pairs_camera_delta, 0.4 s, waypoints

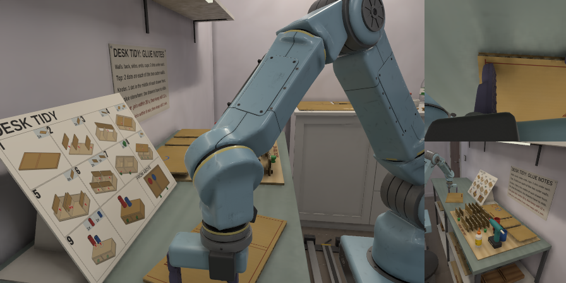R 24 219 427, 5 97 25, -98 0 21, 71. Base. Camera 1205, -3 -96 -26

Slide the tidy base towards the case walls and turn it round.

position x=-18 y=+2 z=+23 rotation rx=-0.1 ry=+10.0 rz=+0.4 grip=+1 | base forward=+0 left=+0 turn_left=+0.0
